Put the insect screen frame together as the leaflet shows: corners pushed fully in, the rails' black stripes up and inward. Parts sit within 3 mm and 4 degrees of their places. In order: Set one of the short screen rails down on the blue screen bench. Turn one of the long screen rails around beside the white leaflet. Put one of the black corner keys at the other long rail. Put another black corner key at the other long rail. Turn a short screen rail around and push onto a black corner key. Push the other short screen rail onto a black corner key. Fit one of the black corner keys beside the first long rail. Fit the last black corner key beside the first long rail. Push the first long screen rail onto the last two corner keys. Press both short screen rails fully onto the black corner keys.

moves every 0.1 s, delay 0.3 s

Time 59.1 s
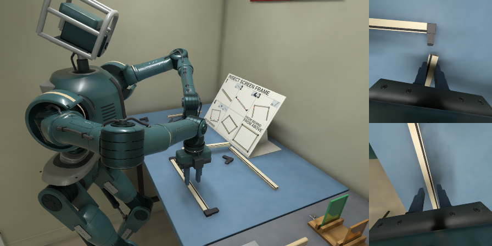C526 R510639415500600500592500539031e471566353 L509642470500600500470500596019e496557538

hold
hold
L500500500
L500500500501500500500
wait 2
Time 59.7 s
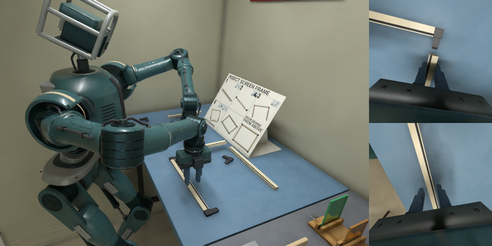C526 R510639415500600500592500539031e471566353 L508642469500600499461501592019e496557536

R499509500 L499506500
R498518499500499500500 L499512500
R499518499 L499514500
R499514500 L500512500
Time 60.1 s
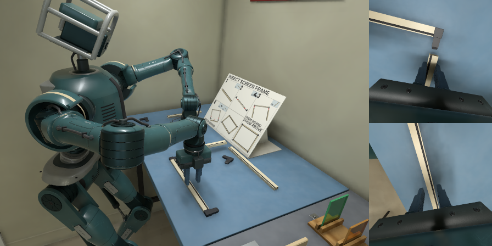C526 R510640415500600500592500539031e471566353 L508642469500600500461500592019e496557536

R500510500 L500510500
R500507500 L500508500
hold
R500502500
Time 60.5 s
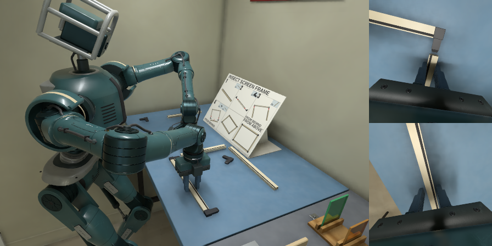C526 R510647414500600500592500540031e472569353 L507648469500600500461500592019e497560535

hold
R500502500500500500469
hold
R499502500
hold
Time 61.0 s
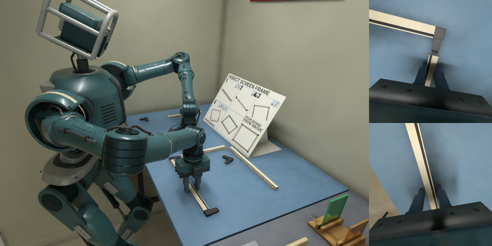C526 R510648414500600500592500540031e472570353 L508649469500600501461500592019e498561535

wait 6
R499501500 L499501500
R500500500 L498500500
L495500499
L493500497
L492500496
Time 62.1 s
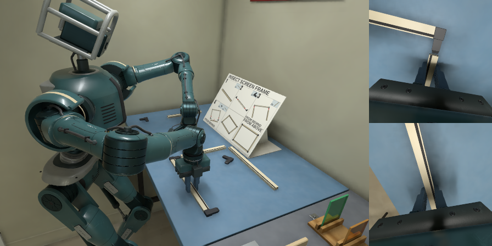C526 R510648414501600500592499540019e472570353 L507649469500600501461500592019e497561535

L491500496e500496496
L490500496
L490500497
L492500497
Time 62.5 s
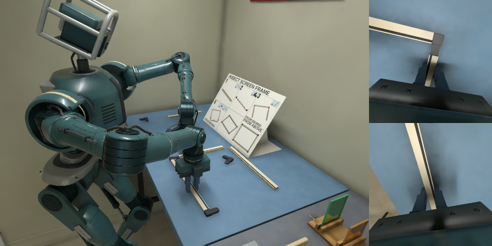C526 R510648414500600500592500540019e472570353 L505649468500600501461500592019e498561534

L494500497
L496500498
hold
L499500500
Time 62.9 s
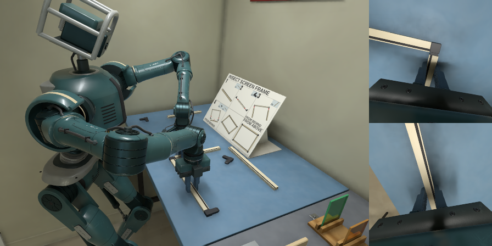C526 R510648414500600500592500540019e472570353 L501649466500600500461500592019e498560532

hold
hold
hold
hold
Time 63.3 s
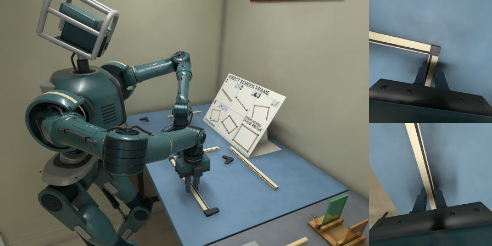C526 R510648414500600500592500540019e472570353 L500649466500600500461500592019e498560532

hold
L500499500
hold
R500500500500501500512 L500500500499500500512
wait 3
R500498500 L500498500
R500490500 L500490500
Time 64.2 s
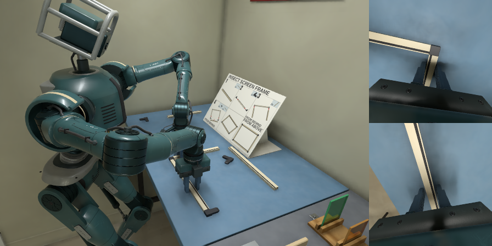C526 R510648414500600500592500539031e472570353 L500648466500600500461500592029e498560532

R502482500500499500500 L500480500501501500500
R515485501500498500500 L498472497501507500500
R532492502500497500500 L495465493500514500500e494481500
R543496505500495501500 L493457490500520500500
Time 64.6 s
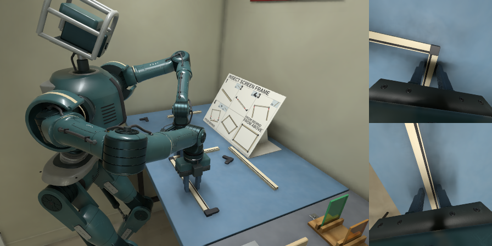C526 R510646414500600500592500539031e472569353 L500647466500600500461500592031e497559533

R550495506500494500500e521501531 L491451487500524500500
R552494508500493499500 L489449486500527500500
R551494511500491499500 L489450486500528500500
R548494516500489499500 L489451485500529500500
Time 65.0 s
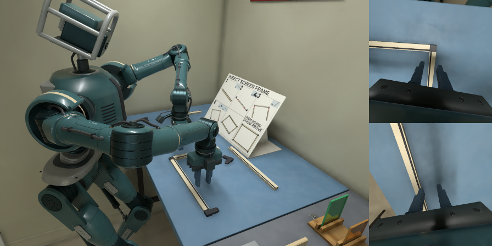C526 R522641416499600500590500544031e476569359 L498631463500600500479500598031e495551533

R544494521499487499500 L489452484500531500500e494484487
R527496522499488499500 L487453483500534499500
R508498520500490499500 L486454481500536499500
R501499512500494499500 L485459480500537500500
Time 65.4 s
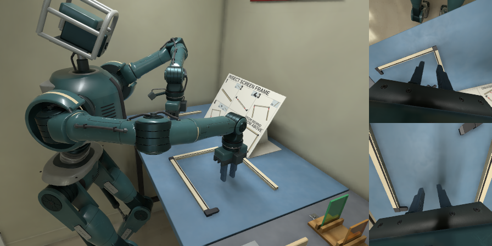C526 R544639421499600501583500556031e485571377 L493608456500600500522500597031e492544530

R500500504 L486464480500538500500
L487470480500538500500e497494476
L486476480500538500500e497495475
L485482480500538500500e499500475
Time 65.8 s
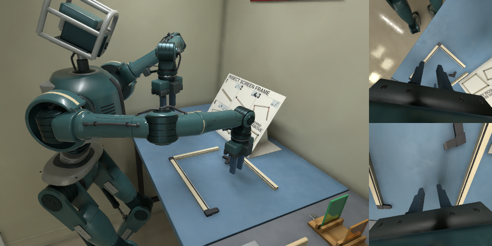C526 R551637430500600500574500567031e488573390 L487588447500600500570500572031e491538522

L486488480499538500500e500503476
L490494485499529499500
L493498490500519499500
L496500495500510500500
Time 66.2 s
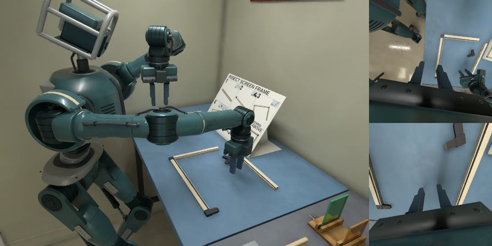C526 R551637430500600500574500567031e488573390 L481576438500600500598500520031e490537511

L499500498
hold
L500500500500500500500
hold
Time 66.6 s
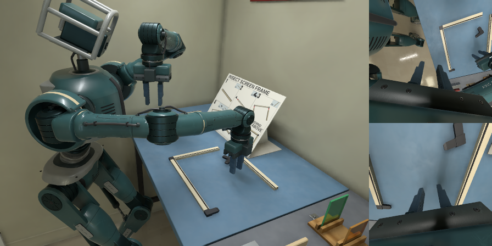C526 R551637430500600500574500567031e488573390 L478575433500600500599500488031e490538505

B500497506
B500493518
B499488531
B499483543
B500479553
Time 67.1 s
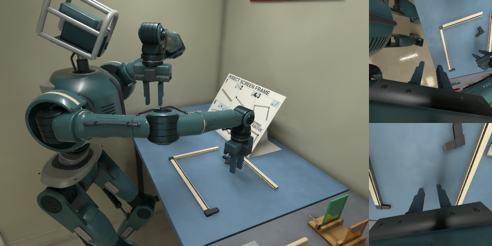C526 R551637431500600500573500568031e488573390 L478575434500600500599500489031e490538505

B500476562
B500474568
B500472572
B500472573
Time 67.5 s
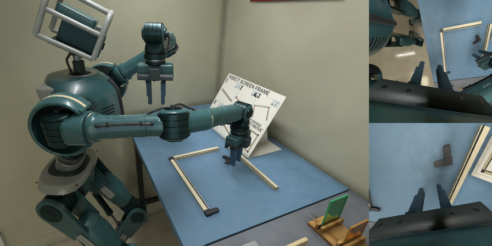C526 R553637444500600500563500578031e495573394 L480575436500600500600500503031e482538508

B500473572
B501474568
B500476562
B500479554
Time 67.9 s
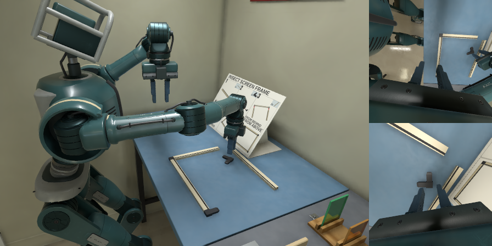C526 R551637465500600500544500590031e507573403 L483575441500600500597500526031e469538512

B500483544
B500487533
B500493520
B500498508
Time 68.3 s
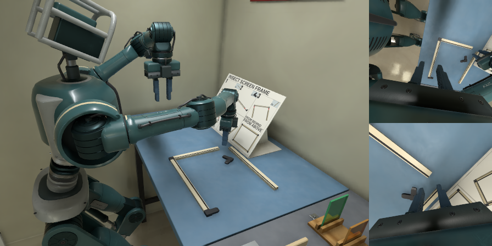C526 R547637482500600500526500596031e515573413 L484575445500600500590500543031e457538512

B501501508
B502503519
B504506533
B506508545
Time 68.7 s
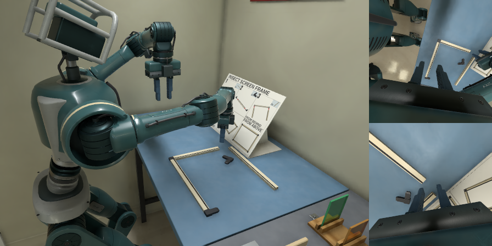C526 R545637487500600500521500598031e517573417 L484575447500600500588500548031e452538512

B508510556
B508511563
B509512569
B509512572
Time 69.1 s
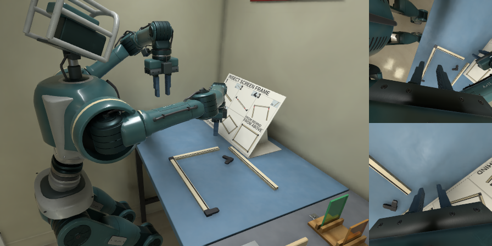C526 R538637505500600500510500600031e518573430 L482575459500600500582500557031e445538519

B509512573
B509512571
B509512567
B508511560
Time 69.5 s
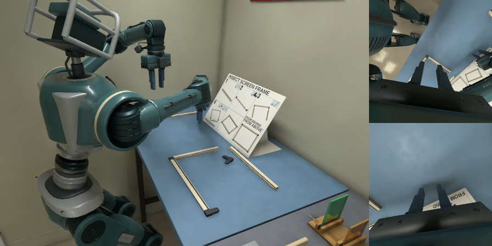C526 R519638538500600500488500599031e516573459 L474575481500600500568500574031e425538530

B506509551
B505506540
B504504529
B502503516
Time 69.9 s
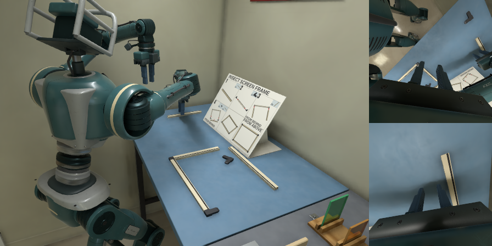C526 R495638564500600500469500595031e507573487 L462575499500600500552500586031e404538538

hold
hold
hold
hold
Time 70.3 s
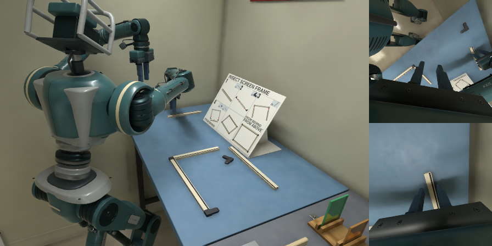C526 R484638572500600500461500592031e501573499 L457575504500600500545500589031e393538540

hold
hold
hold
R499506500
